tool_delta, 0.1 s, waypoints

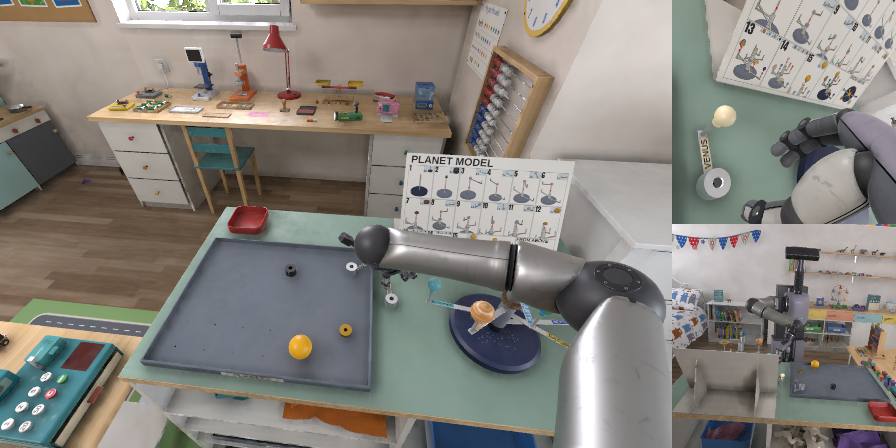R 135 530 420, -1 100 1, 82 1 57, 40, tips 13 13 105, 20 66 105, 6 66 106, -9 33 55. Base. Head -8 41. Camera 1439, 0 66 76, 100 0 0

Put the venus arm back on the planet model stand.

R511490541499498513500t500499500i501500500m500500500r500500499 B501500500
